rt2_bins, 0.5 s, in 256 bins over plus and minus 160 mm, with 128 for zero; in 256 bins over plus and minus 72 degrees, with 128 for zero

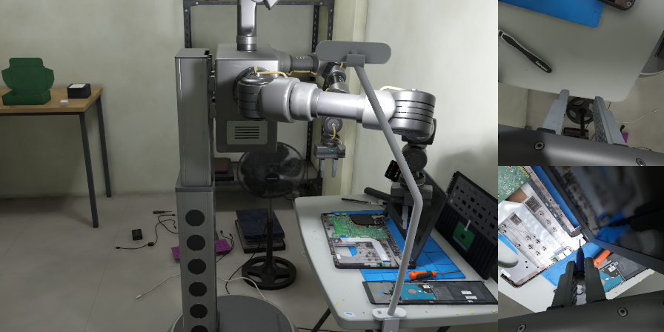R 520 -252 142, 4 -7 -100, 92 -39 6, 11. L 372 215 115, 0 0 -100, -100 -5 0, 33. Base. Camera 0 -1473 803, 4 93 -36, 100 -4 1

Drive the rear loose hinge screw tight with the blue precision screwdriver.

0 132 129 133 126 130 171 254 128 128 128 128 128 128 178 128 128 128
